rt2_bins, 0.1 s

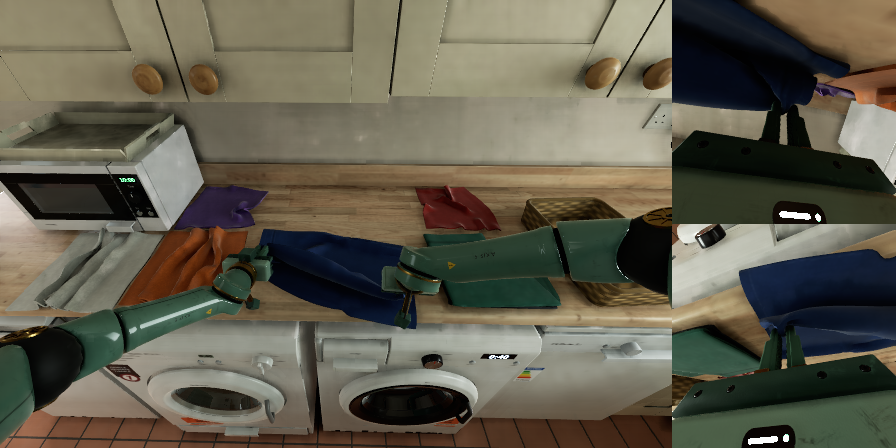R 527 -158 983, 45 -6 -89, 10 99 -1, 8. L 660 209 982, 94 -9 -33, 9 100 0, 10. Base. Head 0 40. Camera 110 0 1541, 76 0 -64, 0 -100 0

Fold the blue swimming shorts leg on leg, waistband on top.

0 126 128 126 128 128 128 244 127 128 127 128 128 128 241 128 128 128 128 128
